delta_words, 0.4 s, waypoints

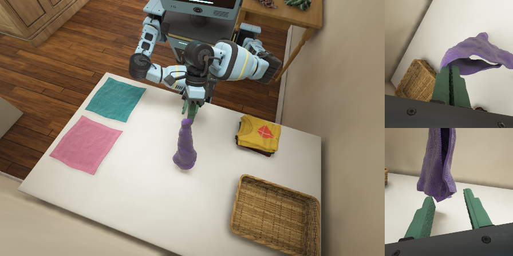R 21 765 478, -26 5 -96, -91 -34 23, 43. L 22 555 331, -8 85 -52, -10 51 85, 3. Base. Camera 969, 4 88 46, 100 -5 0

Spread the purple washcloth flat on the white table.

R left 6 down 2 near 24 L right 0 tipaway 0 close 1
